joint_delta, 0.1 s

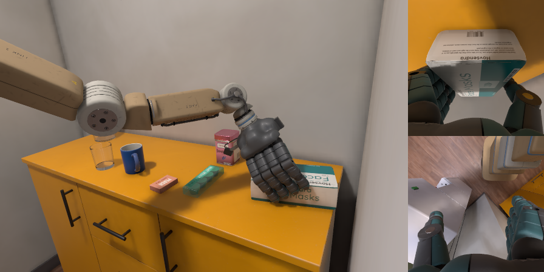R joints -18 144 141 114 -37 -47, 291 -337 248, 0 0 -100, 0 100 0, 156, tips 0 -96 181, 43 93 184, 14 93 184, -14 93 184, -43 93 184. L joints 43 27 46 -132 64 46, 755 336 58, 49 -31 -82, 53 85 0, 117, tips 0 74 182, 43 -69 184, 14 -69 184, -14 -69 184, -43 -69 184. Torso joints 618. Camera 423 -220 396, 18 93 -32, 97 -21 -8

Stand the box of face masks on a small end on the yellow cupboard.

R500499500499499501500 L502502515486515489485t500492501i500504500m500504500r500503500l500504500
